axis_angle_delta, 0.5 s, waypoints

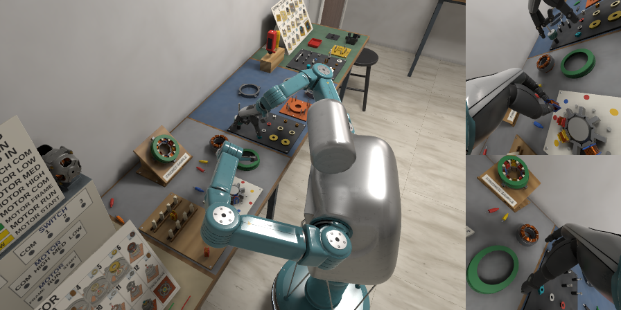R 468 -300 124, 0 0 -100, 97 -26 0, 72, tips 16 -12 123, 15 106 124, 6 43 74. L 498 -78 96, 0 0 -100, -56 83 0, 3, tips 15 -34 124, 16 -58 126, 7 -44 63. Base. Camera 245 750 1062, 18 -68 -71, -97 -26 0

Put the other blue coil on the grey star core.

right position: 0.0 0.0 0.0; thumb: 0.0 0.1 0.0; index: 0.0 0.1 0.0; middle: 0.0 0.0 0.0
left position: -1.1 -1.4 -4.0; rotation: 0.00 0.00 -1.00 3.5; gripper: 0.0; thumb: 0.2 -1.1 -0.4; index: 0.2 1.2 -0.4; middle: 0.0 0.0 0.0
base: 0.0 0.0 0.0
